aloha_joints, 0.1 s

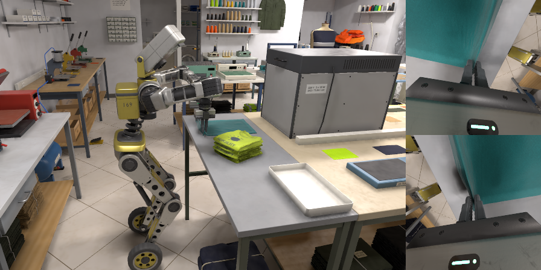R joints 111 32 -113 123 99 -71 -3, 337 -94 891, 0 0 -100, 100 -2 0, 7. L joints 96 37 -98 122 92 -84 -6, 345 101 891, 0 0 -100, -100 2 0, 7. Torso joints 354. Base. Camera -28 -1519 1457, 23 90 -38, 97 -24 2
[1.675, 0.639, -1.711, 2.128, 1.601, -1.461, -0.109, 0.06, 1.929, 0.559, -1.979, 2.145, 1.721, -1.238, -0.055, 0.06, 0.354, 0.000, 0.000, 0.000]

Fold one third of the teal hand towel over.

[1.689, 0.636, -1.692, 2.106, 1.641, -1.483, -0.133, 0.02, 1.937, 0.567, -1.956, 2.117, 1.775, -1.264, -0.099, 0.07, 0.354, 0.000, 0.000, 0.000]
